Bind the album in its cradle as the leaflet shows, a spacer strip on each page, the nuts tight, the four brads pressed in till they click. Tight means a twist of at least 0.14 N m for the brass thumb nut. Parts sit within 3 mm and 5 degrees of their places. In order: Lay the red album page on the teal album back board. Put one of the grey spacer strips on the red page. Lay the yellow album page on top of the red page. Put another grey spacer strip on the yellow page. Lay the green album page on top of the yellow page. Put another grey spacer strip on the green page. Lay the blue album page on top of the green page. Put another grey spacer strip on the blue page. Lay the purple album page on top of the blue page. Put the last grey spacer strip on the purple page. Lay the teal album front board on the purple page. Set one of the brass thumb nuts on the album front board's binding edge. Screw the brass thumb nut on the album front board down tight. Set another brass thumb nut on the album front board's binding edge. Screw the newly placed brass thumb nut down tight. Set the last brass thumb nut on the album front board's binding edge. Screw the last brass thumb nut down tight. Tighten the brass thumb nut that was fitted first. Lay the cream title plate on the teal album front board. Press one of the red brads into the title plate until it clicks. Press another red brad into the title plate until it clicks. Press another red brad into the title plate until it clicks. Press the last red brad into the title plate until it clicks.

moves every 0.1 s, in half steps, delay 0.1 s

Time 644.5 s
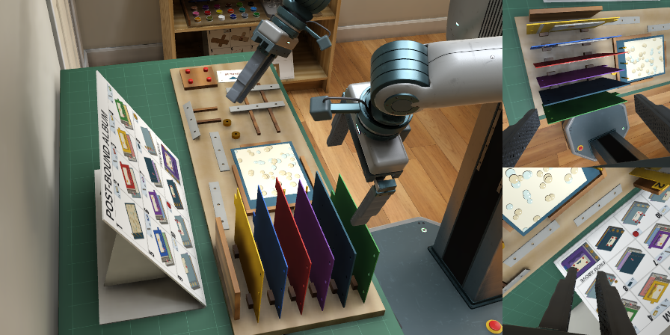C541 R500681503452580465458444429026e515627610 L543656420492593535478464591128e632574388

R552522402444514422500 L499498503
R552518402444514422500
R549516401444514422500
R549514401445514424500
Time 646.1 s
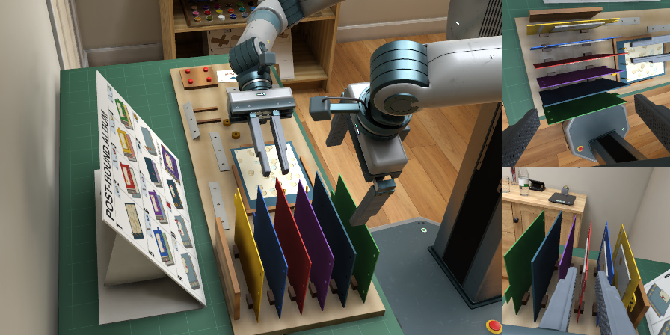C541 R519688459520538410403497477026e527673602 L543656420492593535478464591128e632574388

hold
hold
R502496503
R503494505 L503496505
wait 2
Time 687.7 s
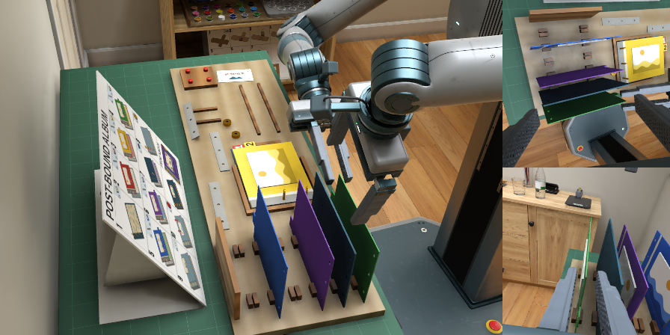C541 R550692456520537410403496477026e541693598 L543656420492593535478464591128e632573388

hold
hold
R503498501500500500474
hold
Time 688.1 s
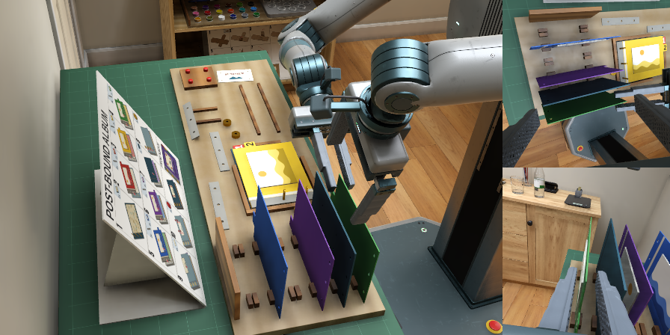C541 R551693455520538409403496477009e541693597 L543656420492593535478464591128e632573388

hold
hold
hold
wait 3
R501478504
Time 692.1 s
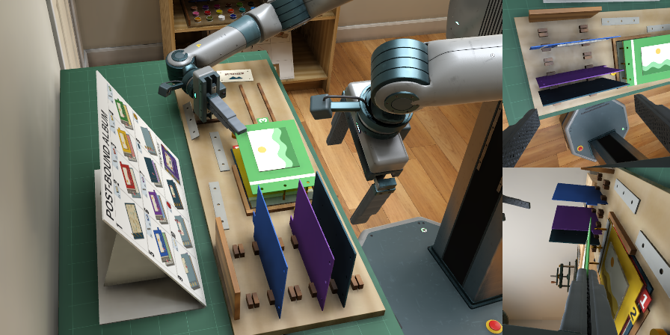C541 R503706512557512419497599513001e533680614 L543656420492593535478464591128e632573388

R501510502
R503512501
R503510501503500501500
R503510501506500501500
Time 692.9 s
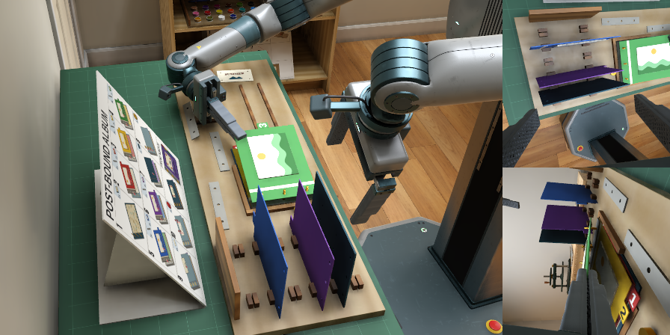C541 R503710512557518420496598519001e533679614 L543656420492593535478464591128e632573388

hold
hold
hold
hold
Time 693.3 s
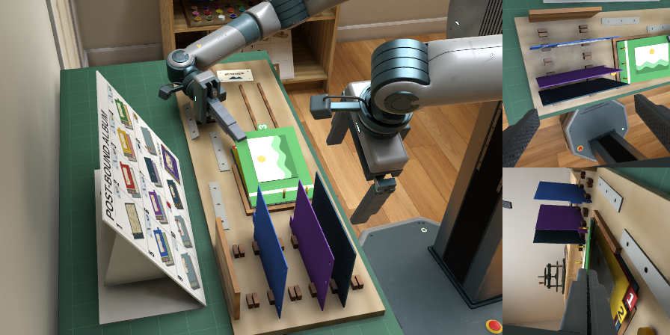C541 R503711512557521421494597522001e533679614 L543656420492593535478464591128e632573388

R503498501500500500519
hold
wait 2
R500502507503500505500
R496512512511500517500
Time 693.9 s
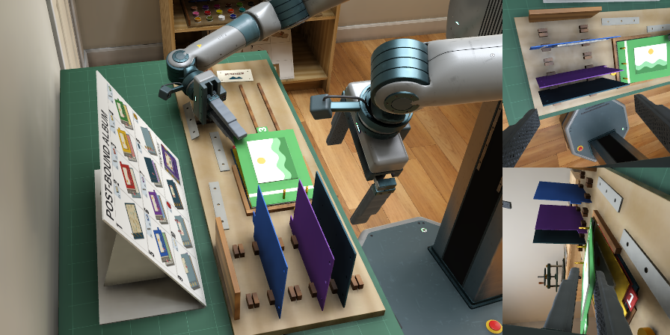C541 R503711512557521421494597522020e533679614 L543656420492593535478464591128e632573388

R491522526519498528500
R485528539526496535500
R479524551526494535511
R475512559522494529500
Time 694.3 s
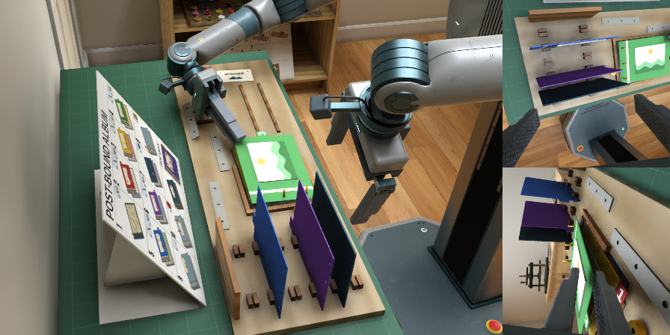C541 R501715515554537424481593532020e531674620 L543656420492593535478464591128e632573388

R475498551516486528500
R482488537516470535500
R485480520520456547500
R488478508521446556500
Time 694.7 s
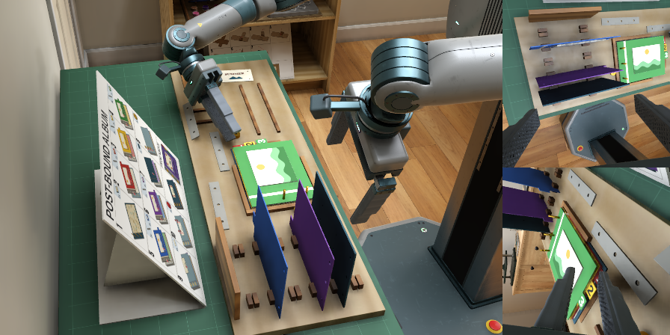C541 R497715523553554434462584538031e527666620 L543656420492593535478464591128e632573388

R488480503523442559500
R487486502523438562500
R483494504526438562500
R481504501524438564500
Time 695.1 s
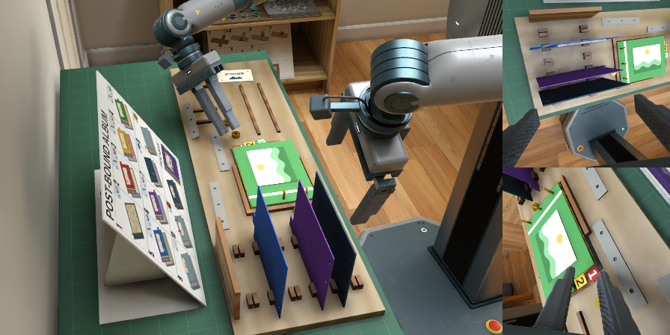C541 R495712523548577458427562529031e521655612 L543656420492593535478464591128e632573388

R479510502524438564500
R477514499523438562500
R476514500525440561500
R474514498523442559500
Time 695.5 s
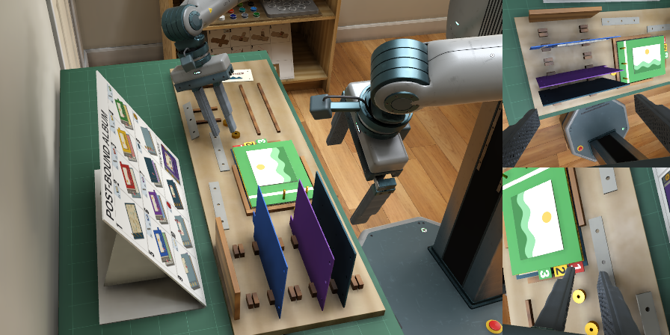C541 R492714523528594483405530506031e518648606 L543656420492593535478464591128e632573388

R479510497521450551500
R483506500515460540500
R490502500509474528500
hold
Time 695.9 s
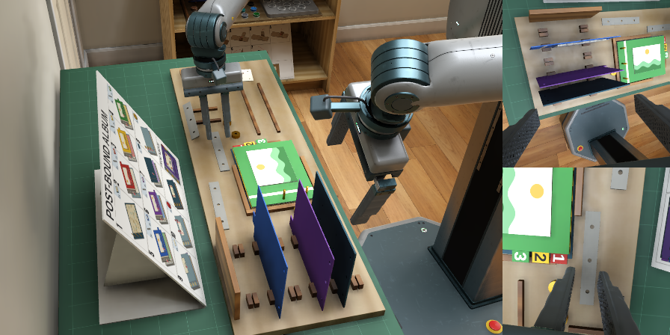C541 R488716522504600499402504481031e517644603 L543656420492593535478464591128e632573388

R498500501502494506500
hold
hold
hold
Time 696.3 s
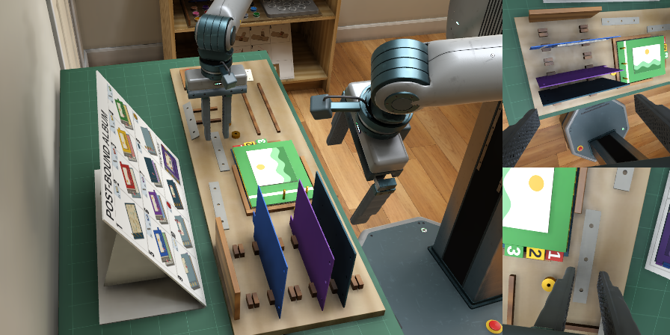C541 R488717522500600500403500477031e517644603 L543656420492593535478464591128e632573388

hold
R502512503
R505526504
R505540504500502500500
R505542504
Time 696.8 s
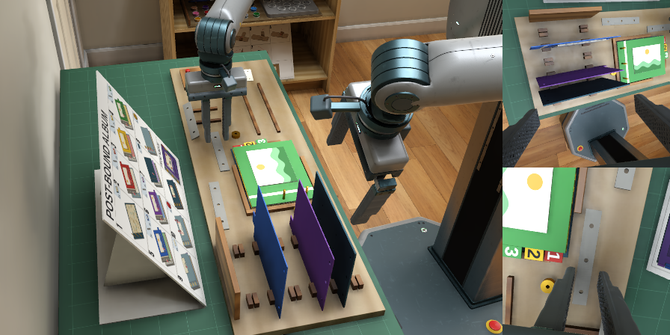C541 R488720522500600500403500477031e517646602 L543656420492593535478464591128e632573388

R502534503
R502520503
hold
hold
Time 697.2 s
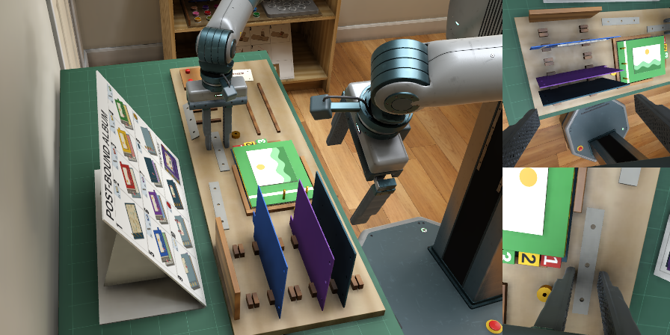C541 R488724523500600500402500478031e518648602 L543656420492593535478464591128e632573388

hold
R501500502500500500469
hold
hold
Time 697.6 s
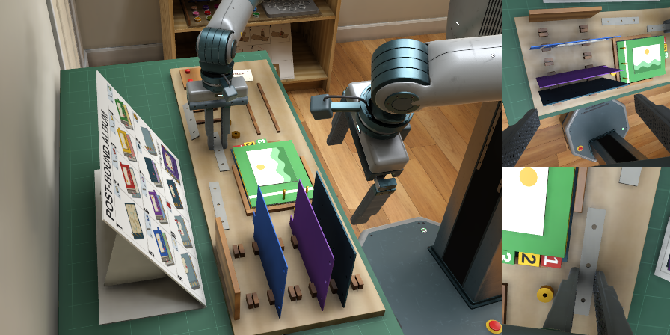C541 R488724523500600500402500478021e518648602 L543656420492593535478464591128e632573388

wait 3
R502484503
R502468503
R503442501500502500500
R510428493500508500500
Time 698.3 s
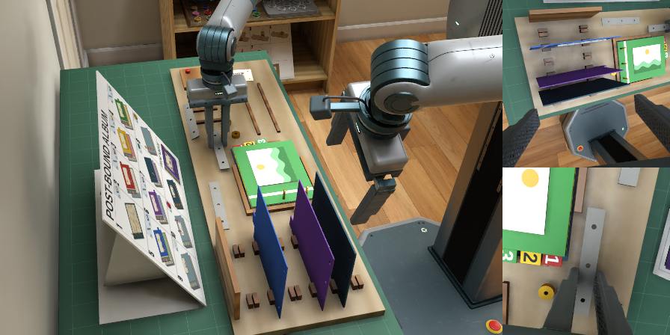C541 R488721523500600500402500478021e517646603 L543656420492593535478464591128e632573388

R526430475500526500500
R546446454500548500500e493478461
R565464432500568500500
R577478418500580500500
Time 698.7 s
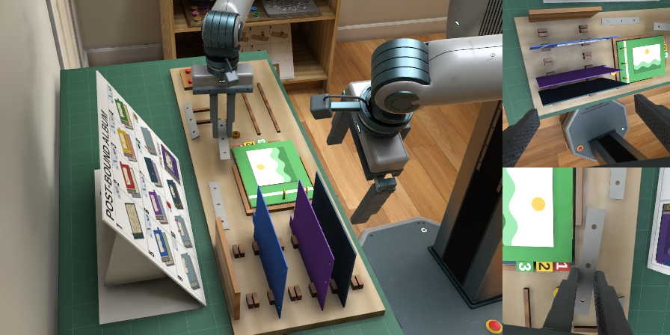C541 R494711517500600500400500499021e516642599 L543656420492593535478464591128e632573388

R584488411499588498500
R588494409499590498500
R588500409500592500500
R588502409500592500500
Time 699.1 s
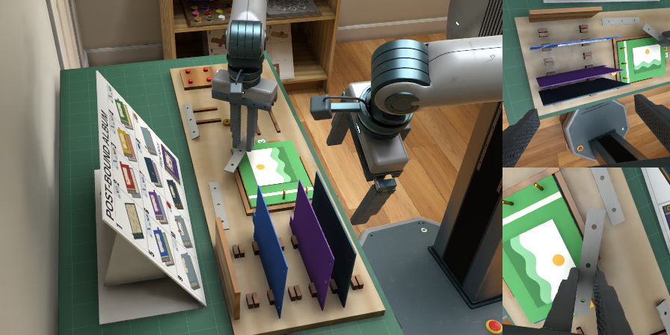C541 R507710502500600500411500546021e517645586 L543656420492593535478464591128e632573388

R588504409498594501500
R588504409498594501500
R587504411498590501500
R582502418500586500500
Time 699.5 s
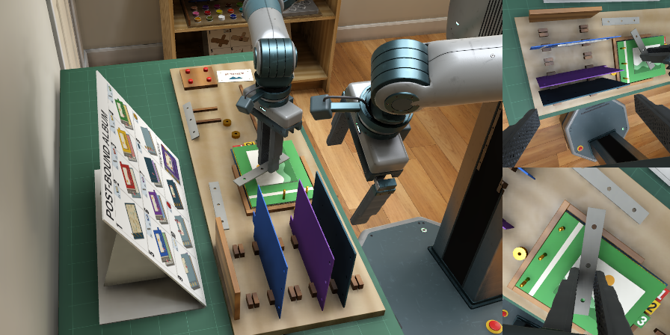C541 R521711487500600500445500583021e520649572 L543656420492593535478464591128e632573388

R566502433500570500500
R548502450500552500500
R530500472498530501500
hold
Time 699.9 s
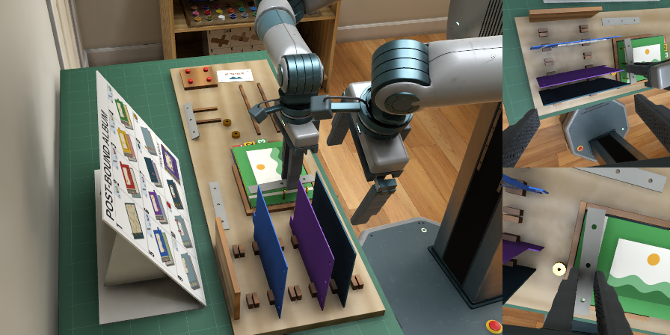C541 R529712477500600500474500597021e523652562 L543656420492593535478464591128e632573388

hold
R503498501499502498500
R501498502
hold
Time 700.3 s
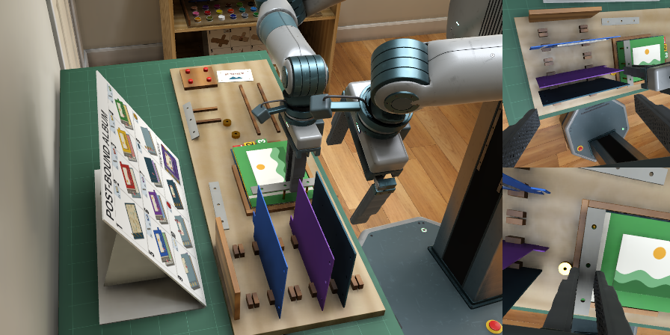C541 R530712477500600500477500597021e524652562 L543656420492593535478464591128e632573388

hold
R499502503500502500500
R499506503
R501510504
R502512503500502500500
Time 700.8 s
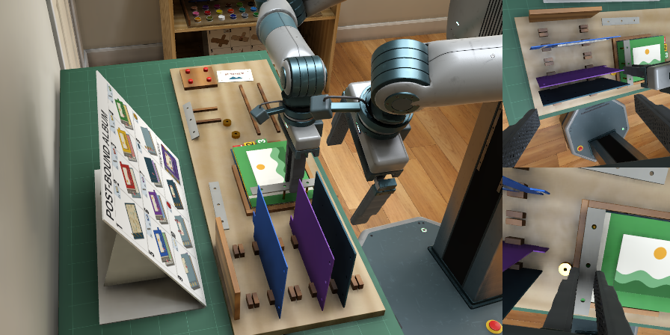C541 R530713477500600500478500597021e524652562 L543656420492593535478464591128e632573388

R502516503
R501520502
R501526502
R501528502
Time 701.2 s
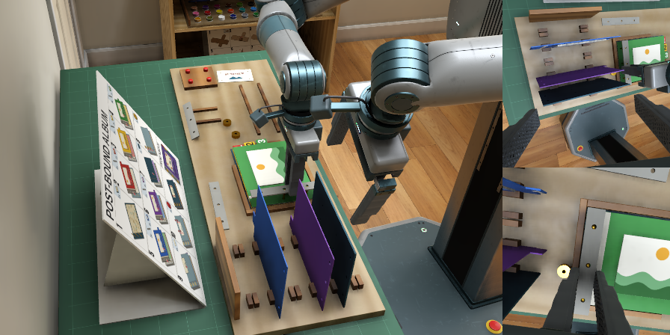C541 R530715477501600500478500598021e524654562 L543656420492593535478464591128e632573388

R502528503
R502524503
hold
hold
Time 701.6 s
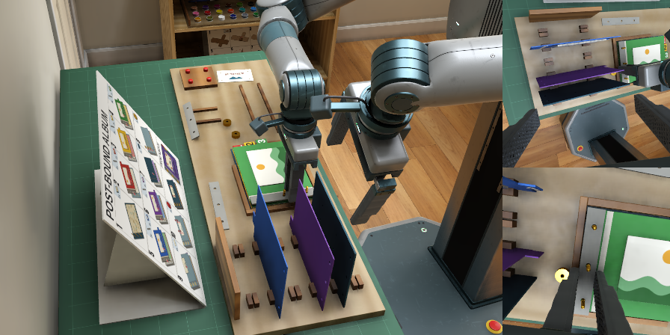C541 R530720477501600500478500598021e525656562 L543656420492593535478464591128e632573388

hold
R501500502
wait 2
R501498502500500500510
R501498502500500500508
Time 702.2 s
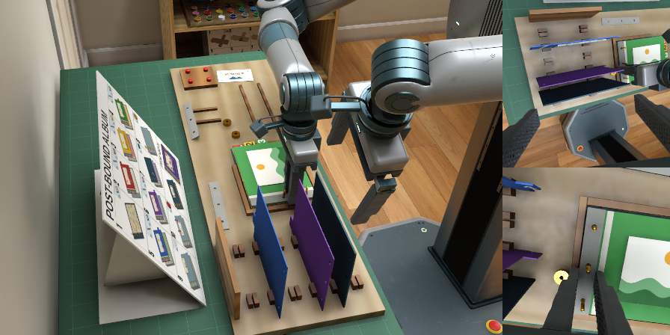C541 R530721477500600500478500598021e525656562 L543656420492593535478464591128e632573388

hold
hold
R502494503
R502480503
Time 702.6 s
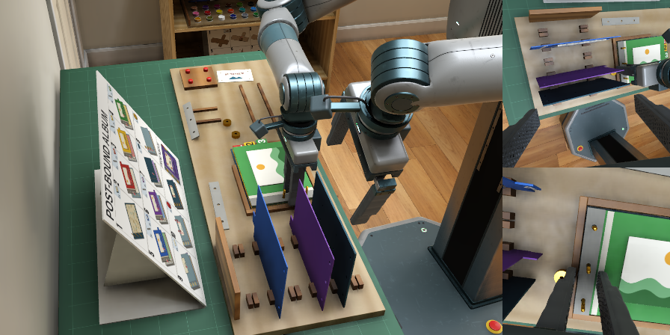C541 R530721477500600500478500598029e525656562 L543656420492593535478464591128e632573388

R501460502499498498497
R496438501491490497500
R487428499480482492500
R477432499464466486500
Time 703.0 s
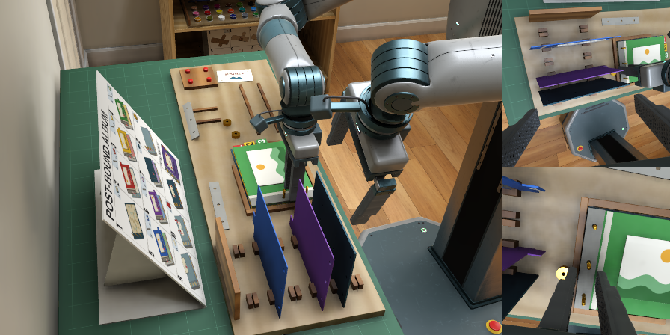C541 R529714476501600498476502597026e523653564 L543656420492593535478464591128e632573388

R471444496449454479500
R465454495440444476500
R463458496436442474500
R462458494434440477500
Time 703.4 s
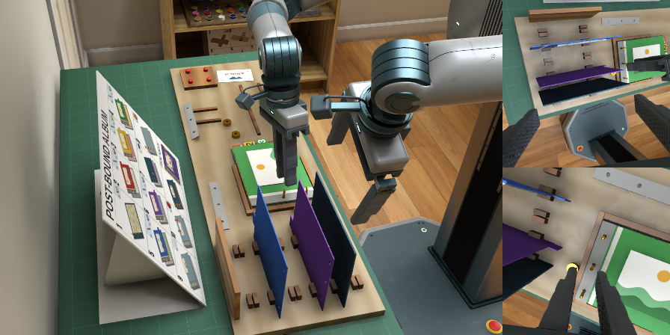C541 R525706476516595474455530584026e521656579 L543656420492593535478464591128e632573388

R464458493433440480500
R465460488433444495500
R466462482435448511500
R470466474437456531500
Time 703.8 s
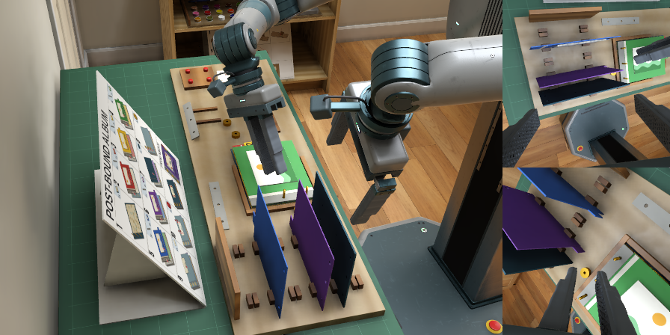C541 R519700474536580452437559550026e522663586 L543656420492593535478464591128e632573388

R473470468437462546500
R476472461436468556500
R476472458435470561500
R478468457436472563500
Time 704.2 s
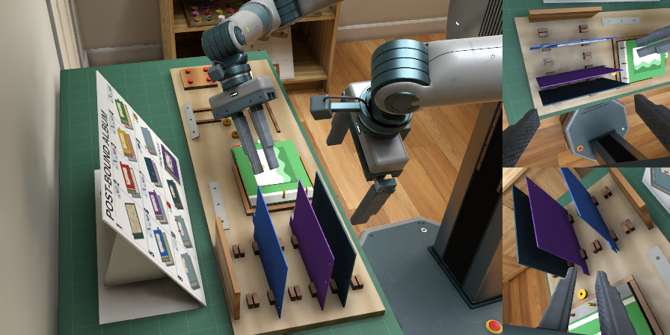C541 R514695468531568433416552514026e525669591 L543656420492593535478464591128e632573388

R478468457438474565500
R480468460438474565500
R481470462440476561500
R487474470451480548500
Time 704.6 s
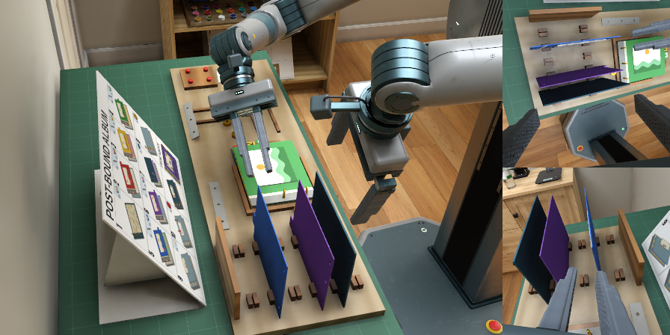C541 R511691461522551417403520487026e530678593 L543656420492593535478464591128e632573388

R491480480463486535500
R495486489479492522500
hold
hold
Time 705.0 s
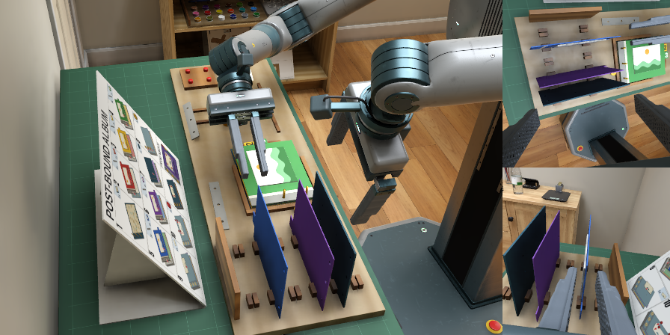C541 R509688458520538410403498477026e533682592 L543656420492593535478464591128e632573388

hold
hold
hold
R505502489
R509508477
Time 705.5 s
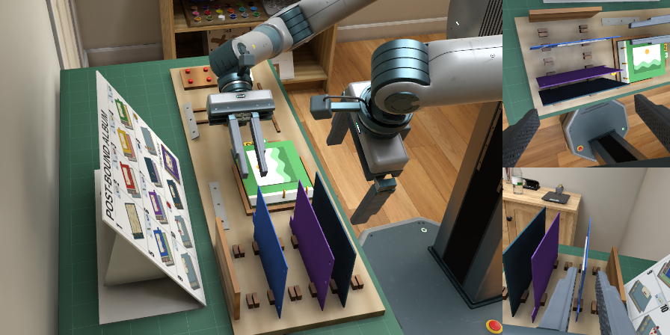C541 R509688457520538410403497477026e533682592 L543656420492593535478464591128e632573388

R511516456
R515524444
R513522445
R512518458
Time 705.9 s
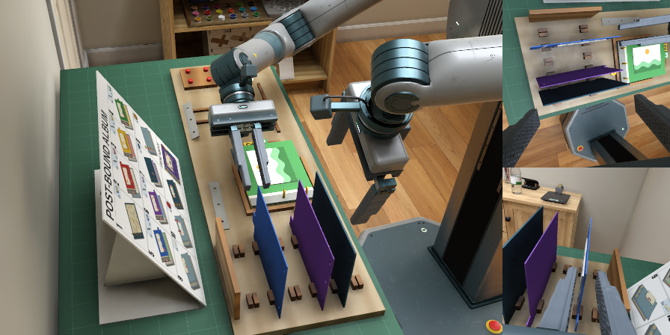C541 R511691449520538410403497477026e534683585 L543656420492593535478464591128e632573388

R507508476498500501500
hold
hold
R503498501500500500474
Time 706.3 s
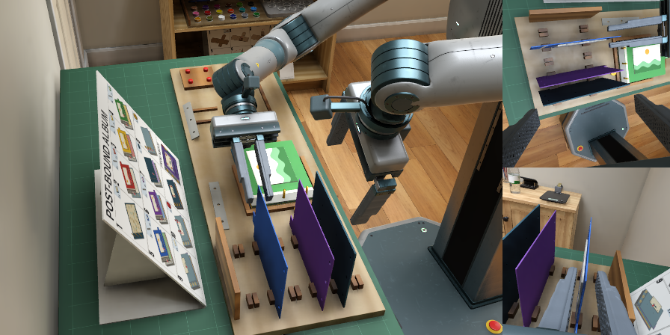C541 R512693446520537409403496477026e534684582 L543656420492593535478464591128e632573388

hold
hold
hold
hold
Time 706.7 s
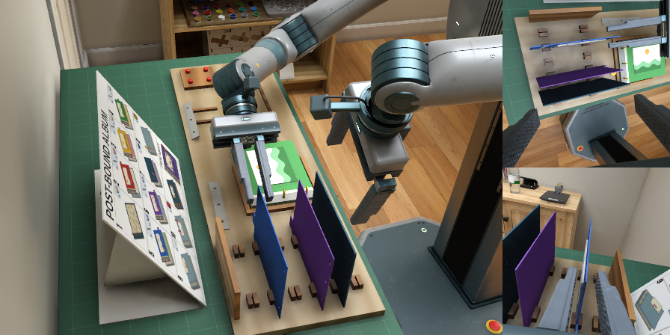C541 R512693445520538410403496477026e534684582 L543656420492593535478464591128e632573388

hold
hold
hold
hold
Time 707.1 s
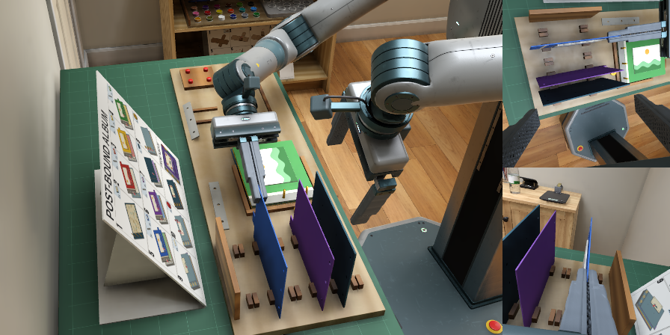C541 R512693445520538410403497477001e534684582 L543656420492593535478464591128e632573388

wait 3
R499478506
R498458508500500500500
R494432523
R489420541499500498500e479472522
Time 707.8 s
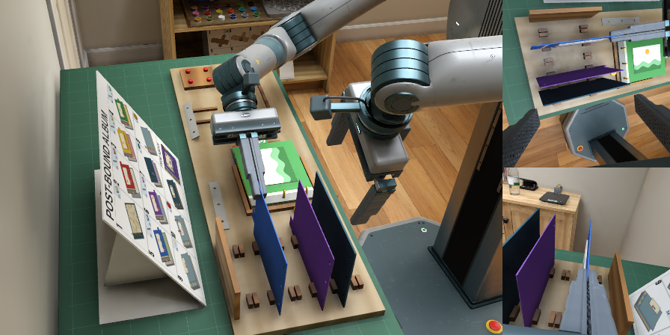C541 R511688446520538410403498477001e533681583 L543656420492593535478464591128e632573388

R481432576499498498500
R474452610
R469474640501498497500
R465488657
